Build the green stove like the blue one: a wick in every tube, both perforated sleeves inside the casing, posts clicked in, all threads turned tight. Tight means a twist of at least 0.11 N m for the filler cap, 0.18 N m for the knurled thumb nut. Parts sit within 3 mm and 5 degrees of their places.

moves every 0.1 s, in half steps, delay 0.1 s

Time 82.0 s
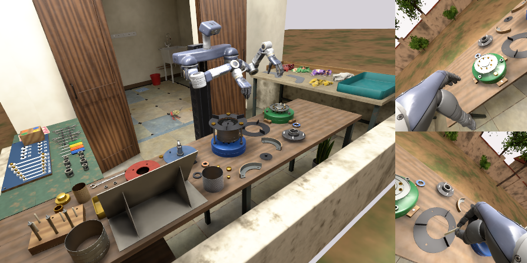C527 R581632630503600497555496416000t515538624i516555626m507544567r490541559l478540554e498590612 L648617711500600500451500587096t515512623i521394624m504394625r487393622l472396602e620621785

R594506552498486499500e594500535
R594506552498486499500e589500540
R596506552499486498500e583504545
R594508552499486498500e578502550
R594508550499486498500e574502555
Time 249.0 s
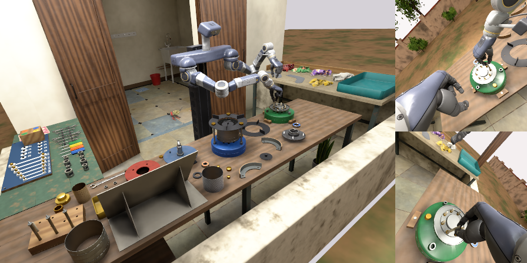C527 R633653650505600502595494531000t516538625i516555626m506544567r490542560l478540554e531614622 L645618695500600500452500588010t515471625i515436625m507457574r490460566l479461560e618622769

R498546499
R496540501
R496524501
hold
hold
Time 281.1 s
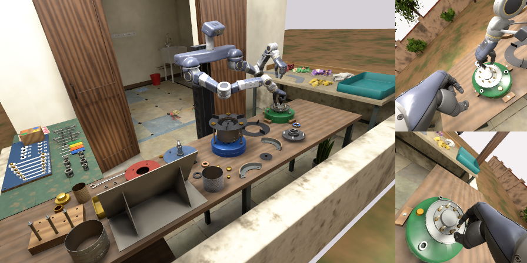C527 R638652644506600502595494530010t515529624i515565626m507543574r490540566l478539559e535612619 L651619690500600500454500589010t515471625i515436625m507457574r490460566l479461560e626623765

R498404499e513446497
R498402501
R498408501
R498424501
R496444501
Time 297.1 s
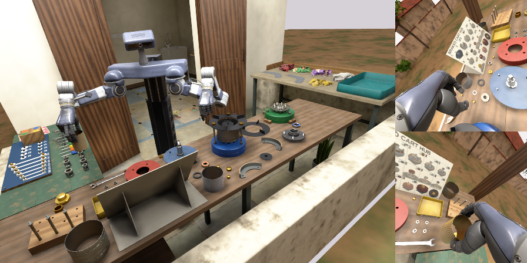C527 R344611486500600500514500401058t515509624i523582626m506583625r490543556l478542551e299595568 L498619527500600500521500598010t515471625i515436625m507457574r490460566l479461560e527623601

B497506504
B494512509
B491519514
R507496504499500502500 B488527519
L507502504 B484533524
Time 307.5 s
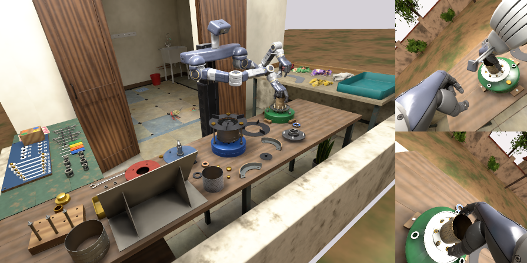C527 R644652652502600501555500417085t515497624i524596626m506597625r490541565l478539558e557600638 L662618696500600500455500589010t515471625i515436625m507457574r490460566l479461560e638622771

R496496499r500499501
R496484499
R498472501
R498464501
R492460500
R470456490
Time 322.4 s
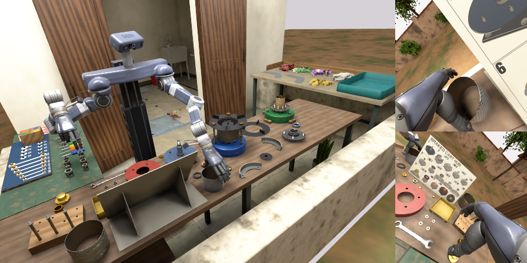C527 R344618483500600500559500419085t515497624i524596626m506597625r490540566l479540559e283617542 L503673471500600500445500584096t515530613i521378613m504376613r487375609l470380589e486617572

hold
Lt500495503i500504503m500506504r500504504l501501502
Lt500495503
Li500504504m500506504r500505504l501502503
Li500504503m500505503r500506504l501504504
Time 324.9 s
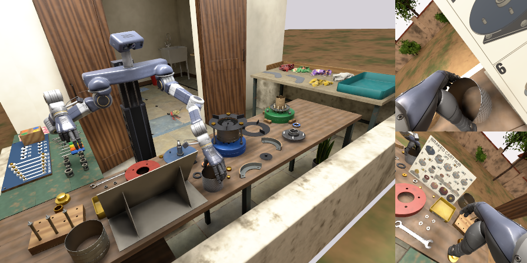C527 R344618483500600500559500419085t515497624i524596626m506597625r490540566l479540559e283617542 L503672471500600500445500584096t516517620i521392623m504400625r488403622l473406607e486617572

Lm500509500
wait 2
L501488504
L501474504
L500462500
L501454502t498493502m501509501
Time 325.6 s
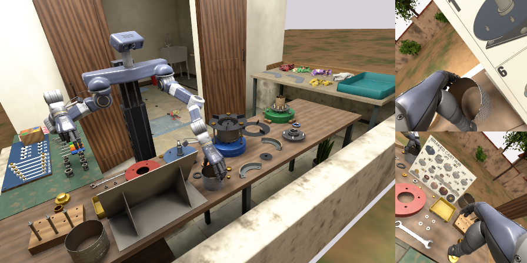C527 R344618483500600500559500419085t515497624i524596626m506597625r490540566l479540559e283617542 L504668471500600500445500584096t516517620i522392623m504400625r488403622l473405607e487615572

L502438507
L506420510i499512504
L509406515e518456501
L512400518e519452505
L514398518e515454506
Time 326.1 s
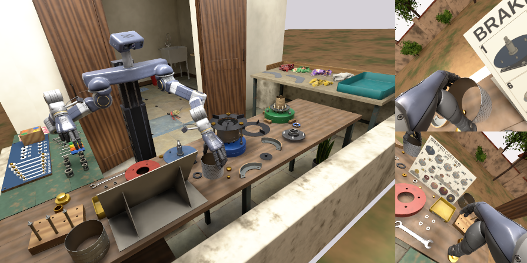C527 R344617483500600500559500419085t515497624i524596626m506597625r490540566l479540559e283617542 L505647473501600500445500584096t515518620i521393624m504400626r488403622l473405607e492606574

L514398518e510452501
L509398519e508450502
L504404524e507456504
L483422541t498493501i499512503e519470522
L458444557
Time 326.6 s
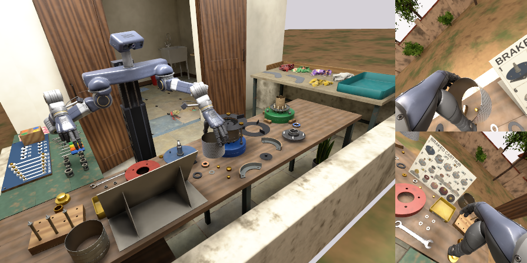C527 R344618483500600500559500419085t515497624i524596626m506597625r490540566l479540559e283617542 L506622480500600500445500584096t515517620i521394624m504400626r488403622l473405607e496595577

L445456568
L442458569
L455444560
L471428548e509466515
L482430537501502502500e503460505
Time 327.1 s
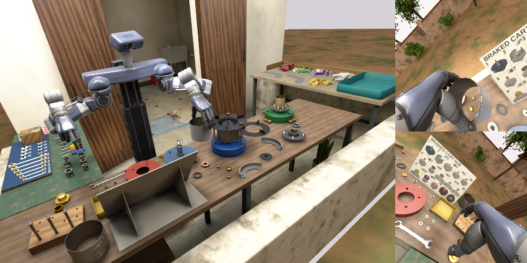C527 R344618483500600500559500419085t515497624i524596626m506597625r490540566l479540559e283617542 L493607495501600499445501583096t515517619i521396624m504400626r488403622l473404607e501591584

L486446527e501468504
L494468515
L498488508
hold
Lt500493502i499508503m500510500
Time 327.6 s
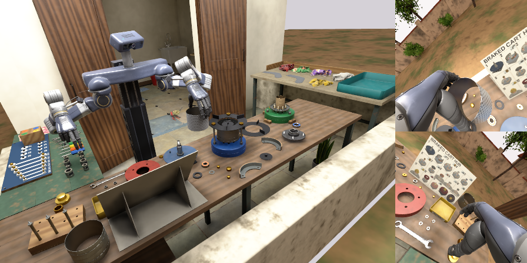C527 R344618483500600500559500419085t515497624i524596626m506597625r490540566l479540559e284616542 L491600499500600500446500584096t515517619i521396624m504400626r488403622l473404607e502587585

hold
hold
Lt499494502i499512503m501509500 B500501500
B499505500
B498513501
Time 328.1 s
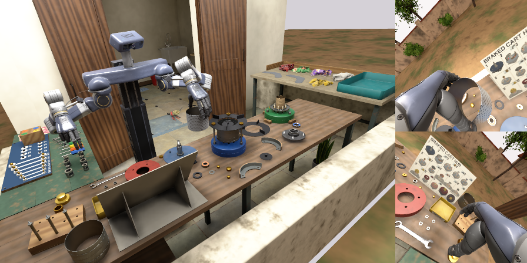C527 R344618483500600500559500419085t515497624i524596626m506597625r490540566l479540559e284616543 L492600499500600500446500584096t515518620i521396625m504401626r488403622l473404607e502587586

L505498505t499492502i500508503 B497524501
B496534501
B495542501
Li499511503 B494549502
B494555502
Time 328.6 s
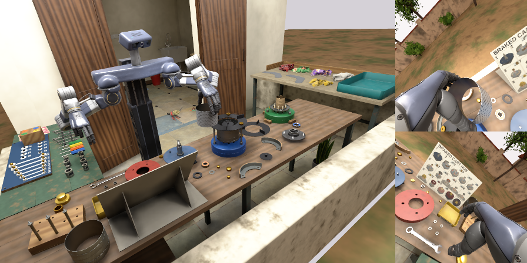C527 R360617495500600500560500420085t515497624i524596626m506597625r490540566l479540559e299616554 L508600512500600500445500584096t516518620i521394624m504401626r488403622l473404607e518587599

B493561502
B492564502
B492567503
B492568503
B492568502
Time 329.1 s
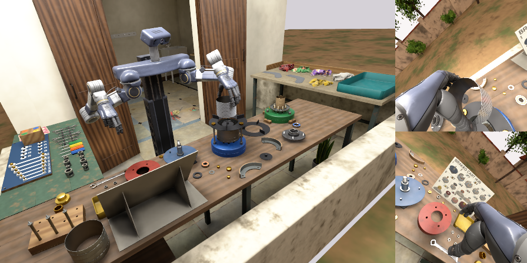C527 R389617517500600500560500420085t515497624i524596626m506597625r490540566l479540559e328616576 L537600535500600500444500583096t516518620i521395624m504401626r488403622l473404607e545587622

B492566502
B492562502
B493558502
B494552502
B495545502
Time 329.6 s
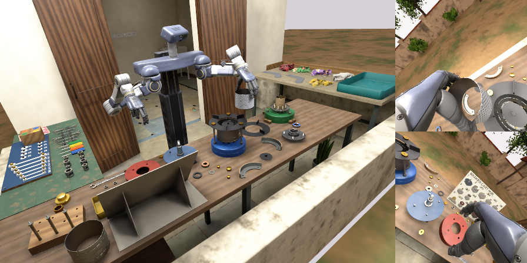C527 R416617538500600500561500421085t515497624i524596626m506597625r490540566l479540559e354617596 L564600557500600500444500583096t516518620i521395624m504401626r488403622l473404607e571587644

B495537502
B496528501
B498518500
B499509500
hold
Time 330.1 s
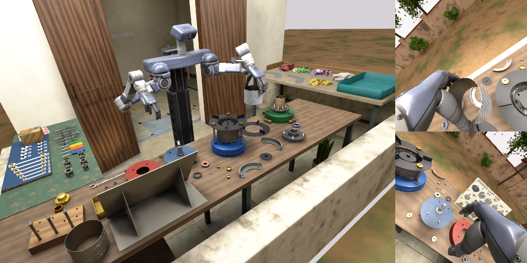C527 R427617547500600500561500421085t515497624i524596626m506597625r490540566l479540559e365616604 L575600567499600500444500583096t516518620i521395624m504401626r488403622l473404607e582587653

hold
hold
hold
hold
hold
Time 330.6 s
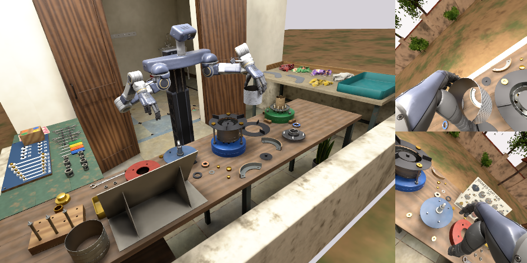C527 R426618546500600500561500421085t515497624i524596626m506597625r490540566l479540559e365616604 L574600566500600500444500583096t516518620i521395624m504401626r488403622l473404607e582587653

hold
hold
L517504523500492500500
L537510547500484500500
L556516569500480500500
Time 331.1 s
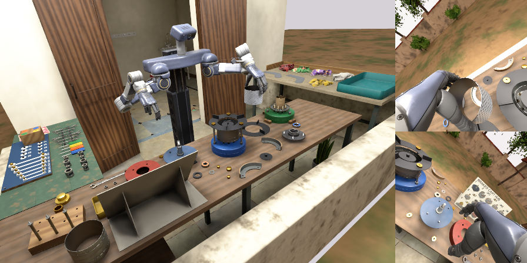C527 R426618546500600500561500421085t515497624i524596626m506597625r490540566l479540559e365617604 L578601570500600500439500579096t516518620i521395624m504401626r488403622l473404607e584588656

L564520579500476500500e531518564
L567520582500474500500
L566516580500474500500
L566512580500474500500
L565510582500474500500e514514564
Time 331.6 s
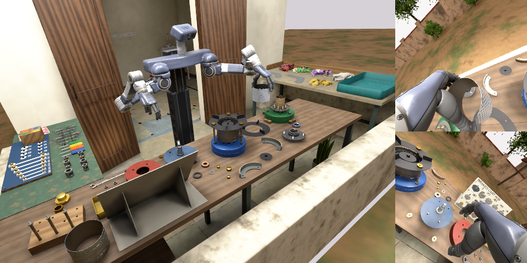C527 R427617547500600500561500421085t515497624i524596626m506597625r490540566l479540559e365617604 L595606591500600500422500563096t516518620i521395624m504401626r488403622l473404607e591594674

L567506582502472501500e512508565
L567502582502474501500e508504562
L565500582500474500500e505508559
L565498582500474500500e502504554
L565504582502474501500e500506556
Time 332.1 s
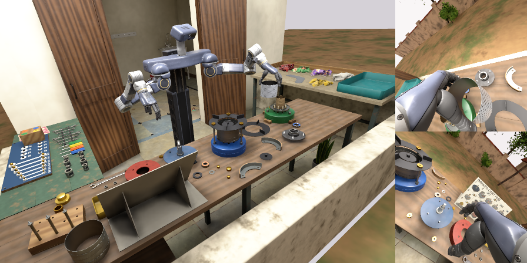C527 R427617547500600500561500421085t515497624i524596626m506597625r490540566l479540559e365617604 L614608613499600500409500541096t516518620i521395624m504401626r488403622l473404607e593597692

L565510582501474498500e497512551
L566518580501472498500e494516552
L564526577500472500500e493516550
L562534577500472500500
L559540574500474500500
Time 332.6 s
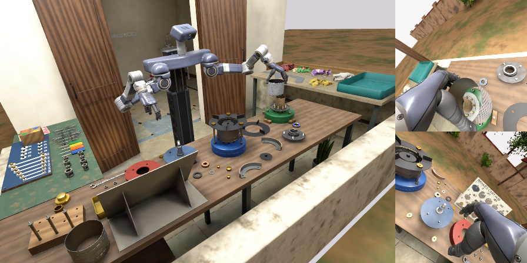C527 R427618547500600500561500421085t515497624i524596626m506597625r490540566l479540559e365617604 L632614635500600500401500516096t516518620i521395624m504401626r488403622l473404607e591601706

L558544571500474500500
L554544568501476498500
L545536557501480498500e488516528
L532526542500484500500e493504519
L517512523500490500500e495504509
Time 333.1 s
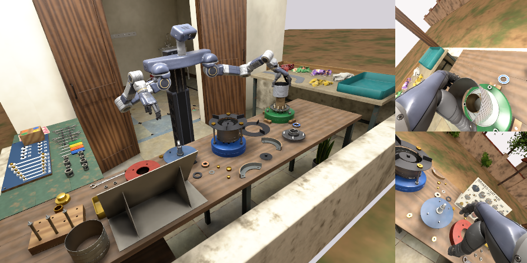C527 R427617547500600500561500421085t515497624i524596626m506597625r490540566l479540559e365616604 L645625651500600500400500496096t516518620i521395624m504401626r488403622l473404607e588607714

L506504510
hold
hold
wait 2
L496496501
L494496498
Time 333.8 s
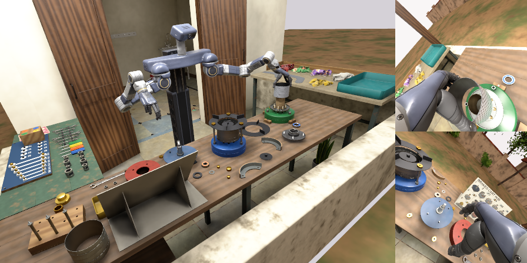C527 R427617547500600500561500421085t515497624i524596626m506597625r490540566l479540559e365616604 L646625652500600500400500494096t516518620i521395624m504401626r488403622l473404607e588607714

hold
hold
hold
L498516508
L499538512498500499500
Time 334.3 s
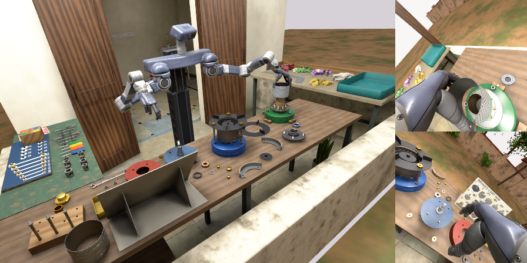C527 R427617547500600500561500421085t515497624i524596626m506597625r490540566l479540559e365616604 L646627652500600500400500495096t516518620i521395624m504401626r488403622l473404607e587608715

L499554510
L499558504
L498554499e490526506
L496546499
L496540499
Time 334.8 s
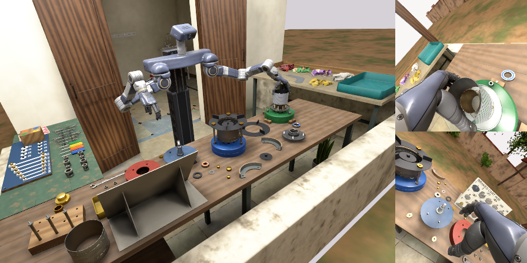C527 R427617547500600500561500421085t515497624i524596626m506597625r490540566l479540559e365616604 L646642653500600499400500495096t516518620i521395624m504401626r488403622l473404607e584617717

L496534499
L498526501
L499516502
L499508504
L499504504
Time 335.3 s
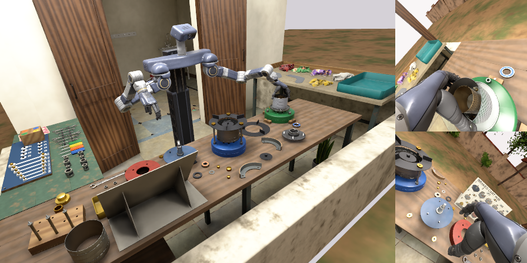C527 R427617547500600500561500421085t515497624i524596626m506597625r490540566l479540559e365616604 L646648652500600499400500495096t516518620i521395624m504401626r488403622l473404607e582621717

L501502504
L501504504
L499506502
L498504501
L498500501
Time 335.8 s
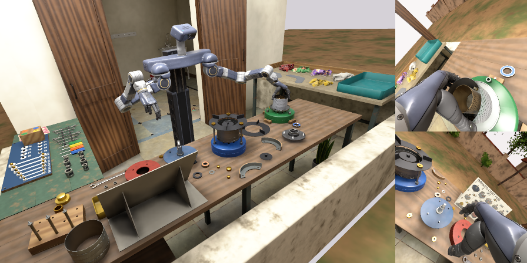C527 R427617547500600500561500421085t515497624i524596626m506597625r490540566l479540559e365616604 L646650653500600499400500495096t516518620i521395624m504401626r488403622l473404607e582622718

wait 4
L499500502t499496501i500505502m500504500l500499500
Lt500501500i500501500m500501500l500499500
Lt500501499i500499499m500499500r500498500
Lt500502498i500498498m500497500r500497500l500498499
Lt500503498i500496497m500496500r500495500l500496498
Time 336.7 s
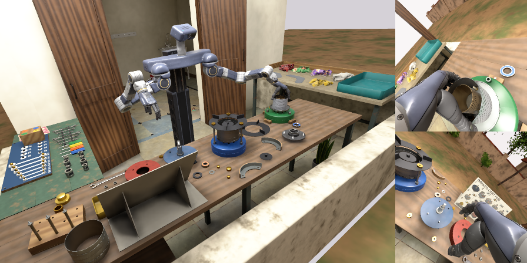C527 R427617547500600500561500421085t515497624i524596626m506597625r490540566l479540559e365616604 L646650653500600499400500495096t516521618i521394623m504399626r488401622l473404607e582622718

Lt503507496i500491495m500488496r500488498l499490495
Lt498508495i500490494m500483492r500481492l499483489
Lt498503498i500492496r500484492l500486491
Lt498498501
Ll499495495
